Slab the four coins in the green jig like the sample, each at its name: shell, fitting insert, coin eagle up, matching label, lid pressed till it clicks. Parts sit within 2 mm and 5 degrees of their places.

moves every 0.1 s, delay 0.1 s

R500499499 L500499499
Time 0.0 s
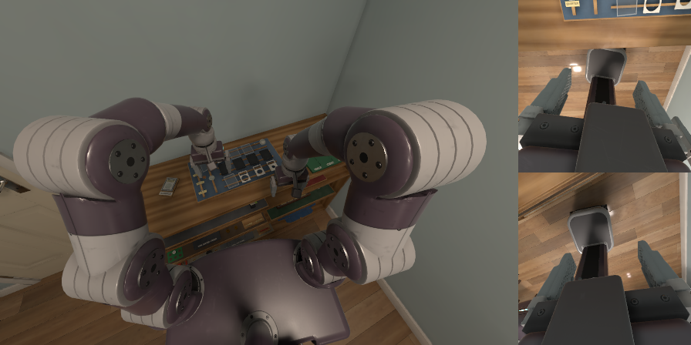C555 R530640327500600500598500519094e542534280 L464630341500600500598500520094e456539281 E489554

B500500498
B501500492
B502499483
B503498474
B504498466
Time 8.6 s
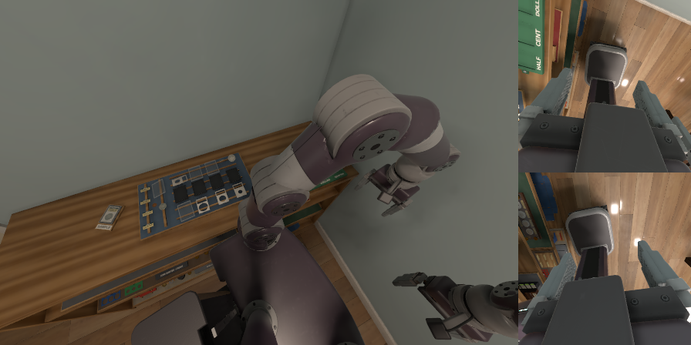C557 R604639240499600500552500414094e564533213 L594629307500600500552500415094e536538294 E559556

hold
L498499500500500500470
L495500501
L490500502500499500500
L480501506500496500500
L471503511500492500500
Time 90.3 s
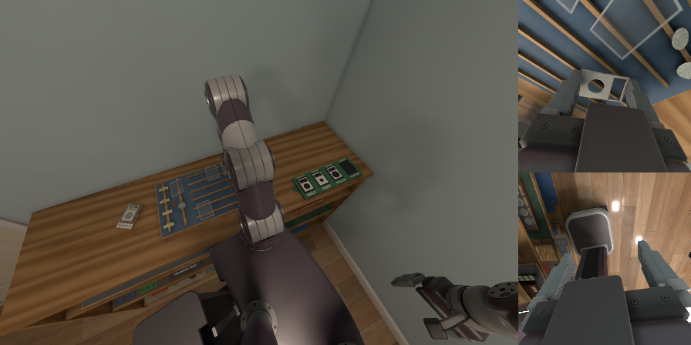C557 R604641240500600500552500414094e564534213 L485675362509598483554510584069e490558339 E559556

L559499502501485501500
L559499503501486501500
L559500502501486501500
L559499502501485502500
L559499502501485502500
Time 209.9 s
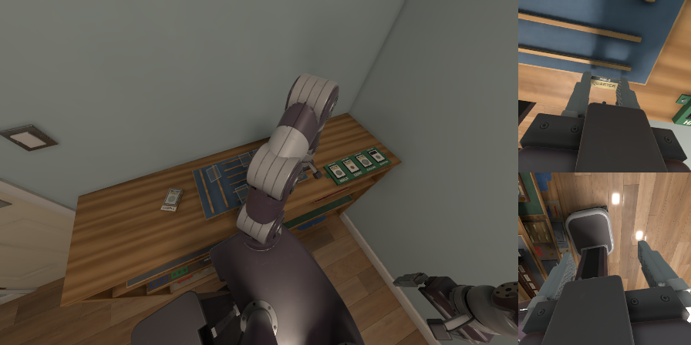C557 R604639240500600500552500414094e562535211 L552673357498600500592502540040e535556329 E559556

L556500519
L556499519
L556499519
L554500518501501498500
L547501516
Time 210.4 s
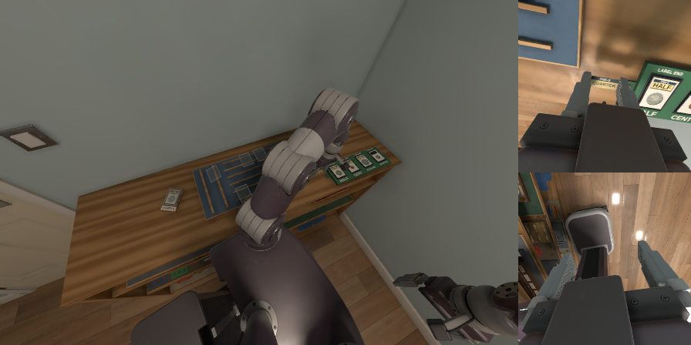C557 R604639240500600500552500414094e562535211 L581674367498600500592502540040e550568332 E559556

L537502512
L523504508500500499500
L511505504
L503504501
hold
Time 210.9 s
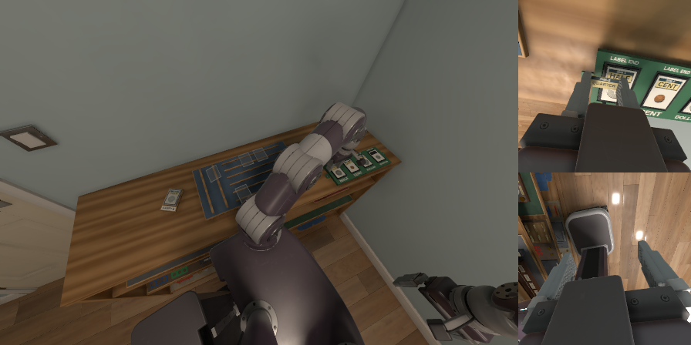C557 R604639240500600500552500414094e562535211 L595676371499600500592501540040e555575334 E559556

hold
hold
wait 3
L498498499
hold
L499499500
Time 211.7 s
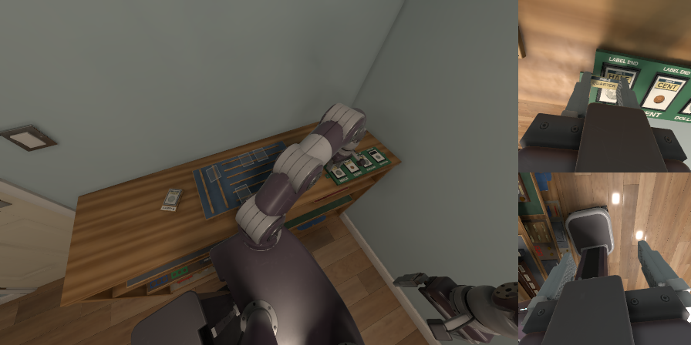C557 R604639240500600500552500414094e562535211 L594676372500600500592500540040e555575334 E559556

hold
hold
B506499500
B516498500
B528496500
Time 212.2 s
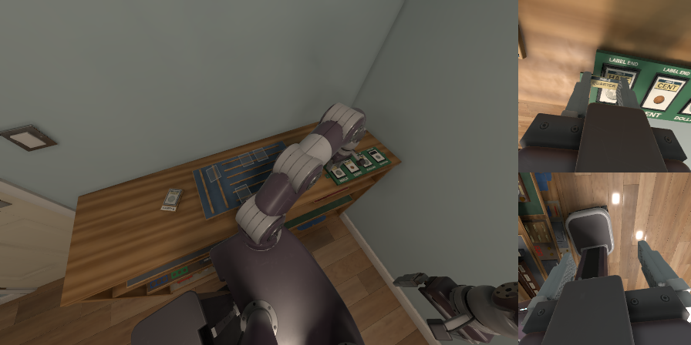C557 R604639240500600500552500414094e565534213 L595675372500600500592500540040e558575335 E559556

B539495500
B548494501
B556493501
B560492501
B564492500
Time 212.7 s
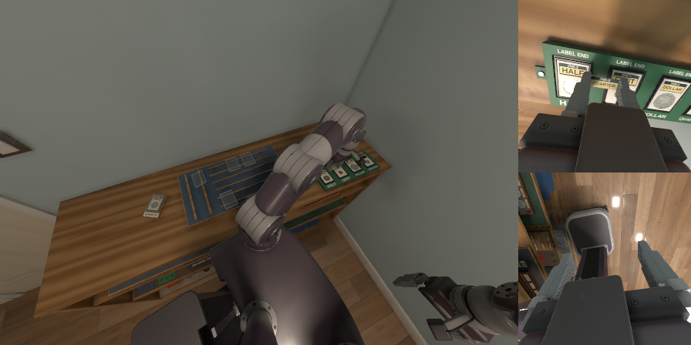C557 R604639240500600500552500414094e566535213 L595676372500600500592500540040e559575336 E559556

L500499499 B564492500
B562492500
B558492501
B551493501
B543494500
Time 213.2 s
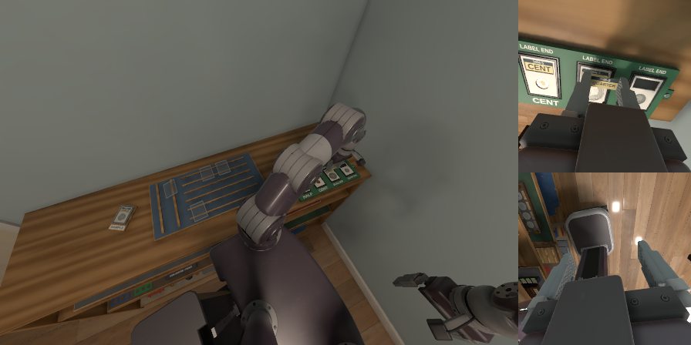C557 R603639240499600500552500414094e563534212 L594676371499600500592500540040e557575335 E559556

B533496500
B523497500
B511499500
hold
hold
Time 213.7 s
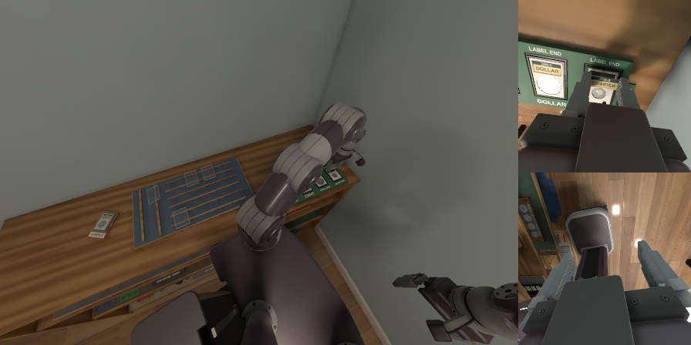C557 R603639240499600500552500415094e560534210 L593676371499600500592501540040e554575333 E559556

hold
hold
hold
hold
hold
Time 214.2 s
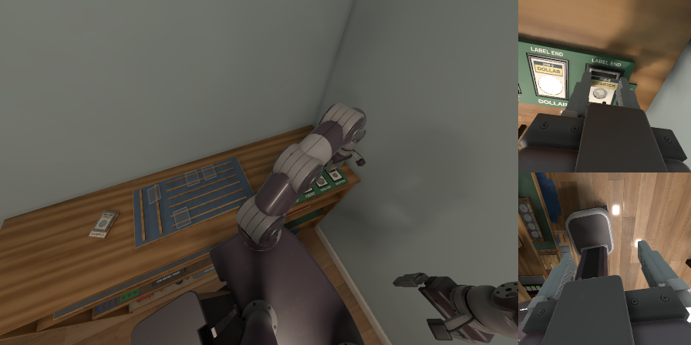C557 R604639240499600500552500414094e562535211 L594676372499600500592501540040e555575334 E559556

hold
hold
hold
hold
hold
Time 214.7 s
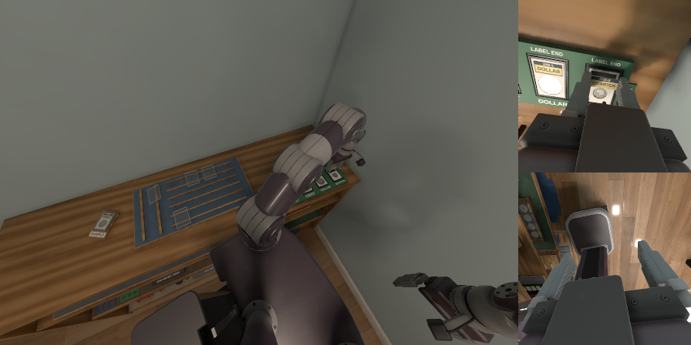C557 R604639240500600500552500414094e562535211 L595676372500600500592500540040e555575334 E559556

hold
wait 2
L499503498
L499507496
L499508496
L499507498
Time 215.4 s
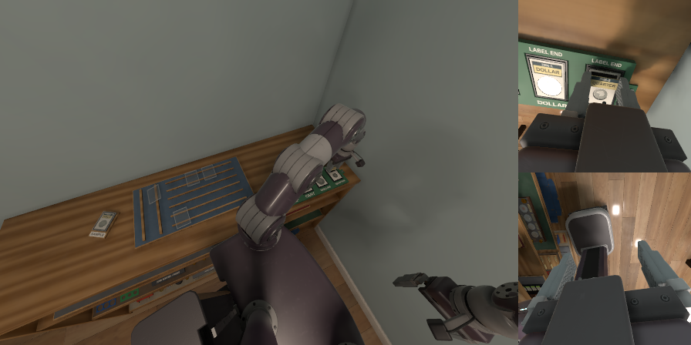C557 R604639240500600500552500414094e562535211 L594678371500600500592500540040e556576334 E559556

L499504499
L499502500
hold
hold
hold
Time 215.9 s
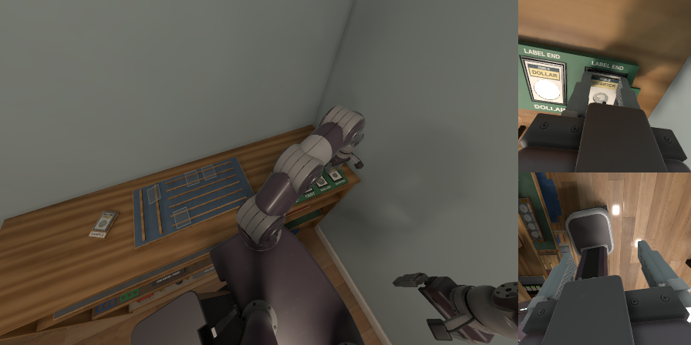C557 R604639240500600500552500414094e562535211 L594680371500600500592500540040e556577335 E559556

L499499499500500500509
hold
hold
L500499499
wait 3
L498495499
L495491499
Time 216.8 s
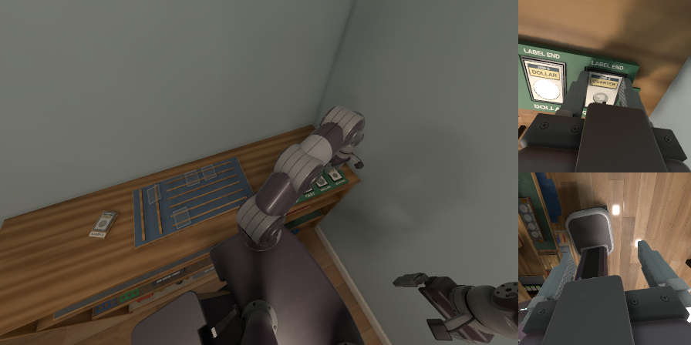C557 R604639240500600500552500414094e562535211 L594680371500600500592500540049e556577335 E559556

L486486499
L474483499500500500518
L461482499
L451484498
L447487498
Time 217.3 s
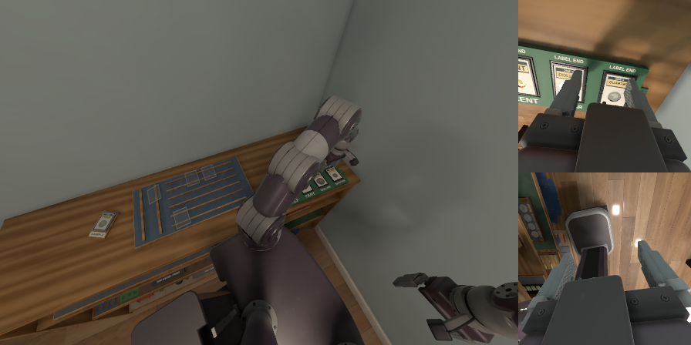C557 R604639240499600500552500414094e562535211 L582673371500600500592500540067e546566333 E559556

L445490498
L445492499
L445493499
L444494498
L443495498
